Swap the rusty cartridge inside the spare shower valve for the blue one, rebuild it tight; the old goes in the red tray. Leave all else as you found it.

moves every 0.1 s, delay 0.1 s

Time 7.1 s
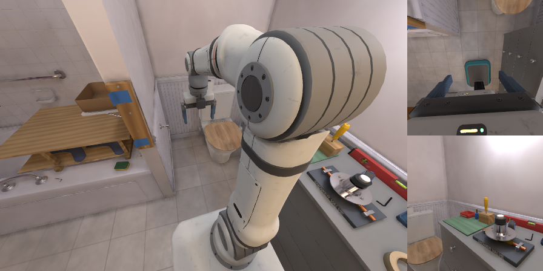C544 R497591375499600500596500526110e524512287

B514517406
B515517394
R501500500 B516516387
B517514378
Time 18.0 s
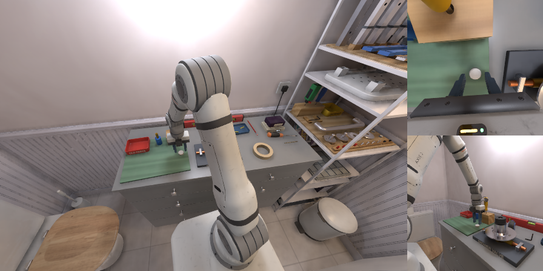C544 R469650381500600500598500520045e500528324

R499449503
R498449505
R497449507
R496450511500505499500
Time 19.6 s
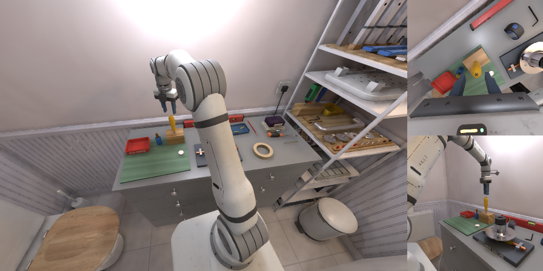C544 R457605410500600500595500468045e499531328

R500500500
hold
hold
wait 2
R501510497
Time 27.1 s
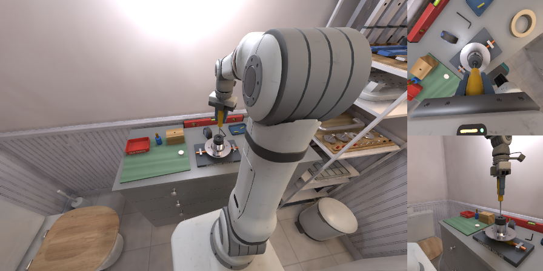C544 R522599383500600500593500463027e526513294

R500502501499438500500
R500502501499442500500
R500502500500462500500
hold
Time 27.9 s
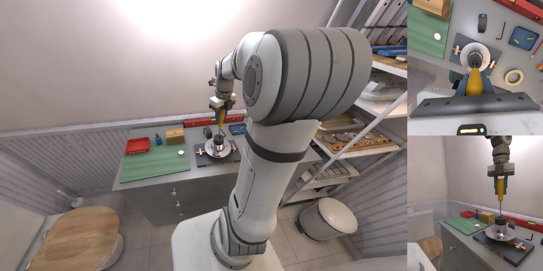C544 R522599383500600500581500558027e526513293

R500503500500445500500
R500503501500445500500
R500503501500444500500
R500503501500444500500
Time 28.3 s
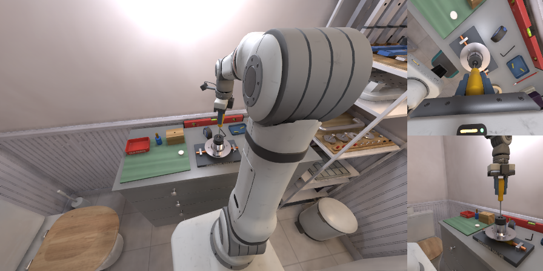C544 R522599383500600500525500597027e526513294

R499503500500444500500
R499503500500444500500
R500503500500444500500
R500503501500444500500
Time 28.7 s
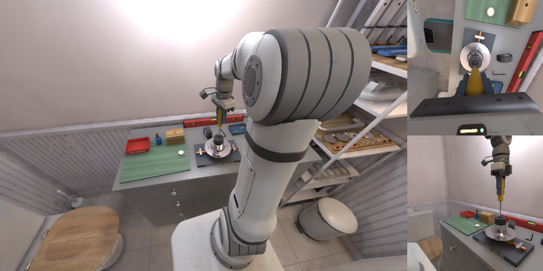C544 R522599383500600500448500586027e526513294

R500503501500444500500
R500502501500448500500
R500500500500467500500
R500498500500491500500
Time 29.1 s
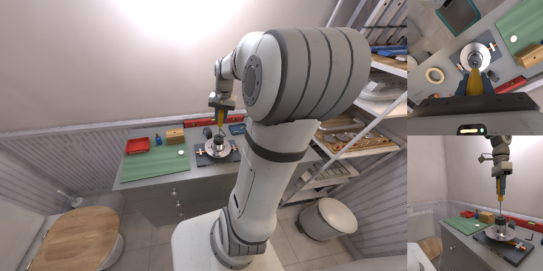C544 R522599383500600500403500525027e526513294

R500498500500521500500
R500498500500545500500
R500499500500558500500
R500499500500560500500
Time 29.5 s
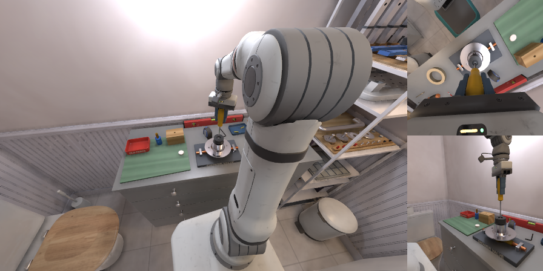C544 R522599383500600500410500544027e526513293

R500500500500560500500
R500500500500560500500
R500500500500560500500
R500499500500560499500
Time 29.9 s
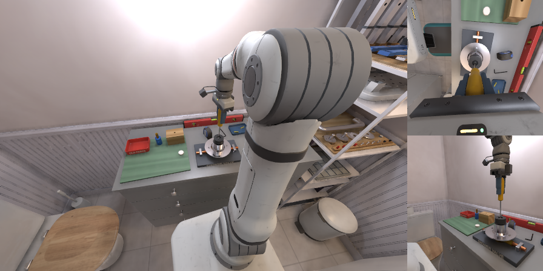C544 R522599383500600500476500597027e526513293

R500499500500561499500
R500500500501561500500
R500500499501560500500
R500500499500560500500
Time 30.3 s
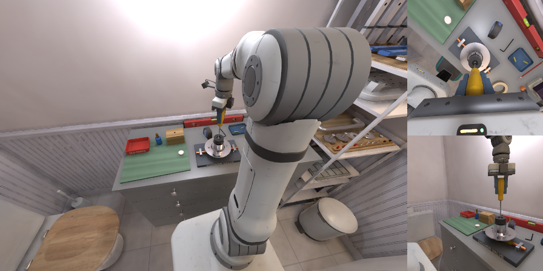C544 R522598383500600500559500581027e526513293

R500500500500560500500
R500500501500561500500
R500499500500561500500
R500499499500560500500
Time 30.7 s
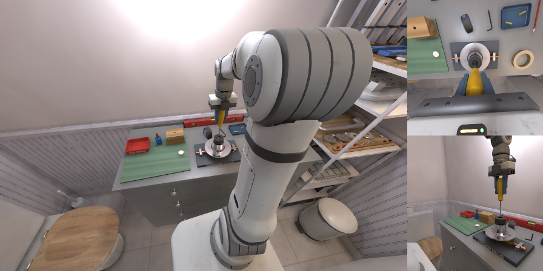C544 R522599383500600500600500508027e526513293

R500500500500560500500
R500500500501560500500
R500500500501560500500
R500499499500561500500
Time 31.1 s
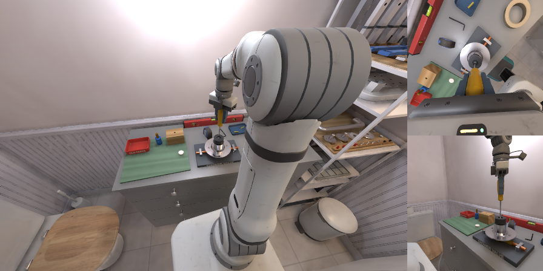C544 R522599383500600500570500429027e526513293

R500499500500561500500
R500500501500556500500
R500503500500536500500
R500504500500510500500
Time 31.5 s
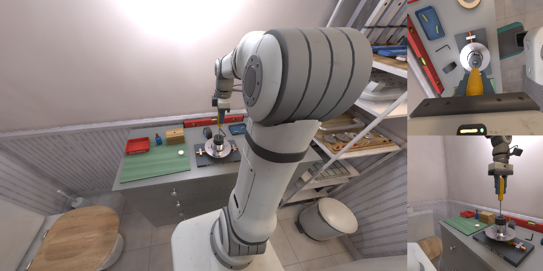C544 R522598383500600500493500400027e526513293

R500504500500478500500
R500503500500454500500
R500503500500442500500
R500502500500439500500
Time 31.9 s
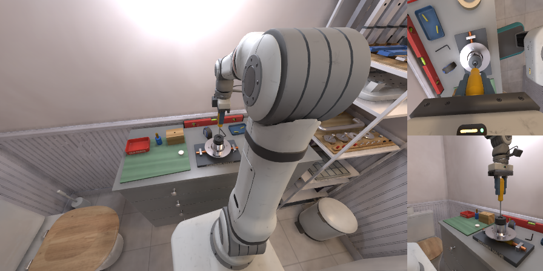C544 R522599383500600500513500401027e526513294

R500502500500438500500
R500502500500438500500
R500502500500439500500
R500502500499439500500
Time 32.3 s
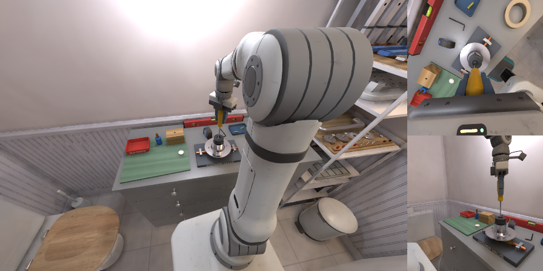C544 R522599383500600500584500445027e526513293

R500502501499438500500
R500502500499438500500
R500502500500439500500
R500503500500439500500
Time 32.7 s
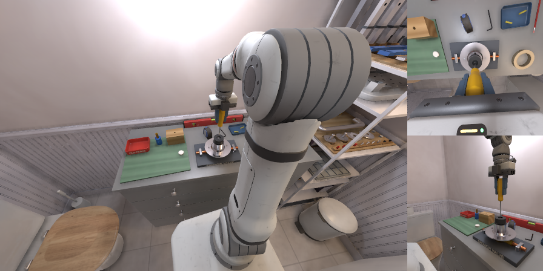C544 R522599383500600500596500529027e526513294

R500502500500438500500
R500502500500438500500
R500502500500438500500
R500503500500438500500
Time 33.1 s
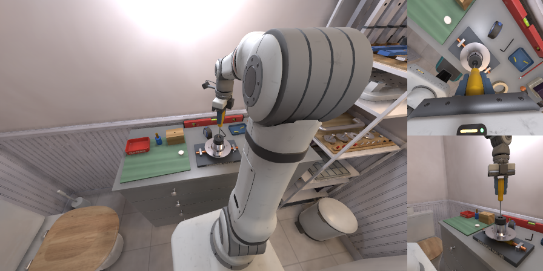C544 R522599383500600500540500592027e526513293

R500502501499438500500
R500502501499439500500
R499503500500439500500
R499503500500438500500
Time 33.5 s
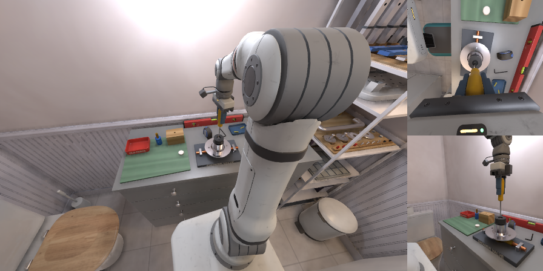C544 R522599383500600500456500590027e526513294

R500503500500438500500
R500502500499442501500
R500503500500463501500
R500503500500485500500
